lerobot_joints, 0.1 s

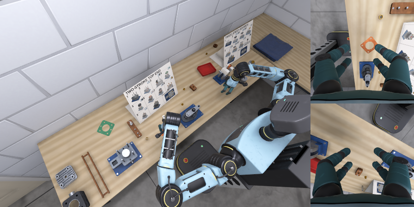R joints 75 77 -67 131 -87 99 117, 363 -272 182, 0 0 -100, -44 90 0, 49, tips 19 -33 131, 19 33 131, -19 33 131, -19 -32 131. L joints 111 82 -97 129 101 -99 -133, 359 302 220, 0 0 -100, 100 -1 0, 53, tips 19 35 131, 19 -35 131, -19 -35 131, -19 35 131. Torso joints 660. Base. Camera 227 537 1068, 35 -31 -88, -60 -80 4
{"right_j1.pos": 74.9, "right_j2.pos": 76.5, "right_j3.pos": -66.9, "right_j4.pos": 130.6, "right_j5.pos": -87.4, "right_j6.pos": 98.7, "right_j7.pos": 117.4, "right_grip.pos": 44, "right_thumb_x.pos": 18.6, "right_thumb_y.pos": -32.9, "right_thumb_z.pos": 130.8, "right_index_x.pos": 18.6, "right_index_y.pos": 32.8, "right_index_z.pos": 131.2, "right_middle_x.pos": -18.6, "right_middle_y.pos": 32.6, "right_middle_z.pos": 131.1, "right_ring_x.pos": -18.6, "right_ring_y.pos": -32.4, "right_ring_z.pos": 131.2, "left_j1.pos": 111.3, "left_j2.pos": 82.0, "left_j3.pos": -97.2, "left_j4.pos": 128.6, "left_j5.pos": 101.0, "left_j6.pos": -98.9, "left_j7.pos": -133.3, "left_grip.pos": 48, "left_thumb_x.pos": 18.8, "left_thumb_y.pos": 34.5, "left_thumb_z.pos": 131.3, "left_index_x.pos": 18.6, "left_index_y.pos": -34.9, "left_index_z.pos": 130.8, "left_middle_x.pos": -18.6, "left_middle_y.pos": -34.7, "left_middle_z.pos": 131.2, "left_ring_x.pos": -18.6, "left_ring_y.pos": 35.0, "left_ring_z.pos": 130.6, "t1.pos": 659.8, "forward.pos": 0.0, "left.pos": 0.0, "turn_left.pos": 0.0}

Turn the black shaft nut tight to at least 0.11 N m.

{"done": true}
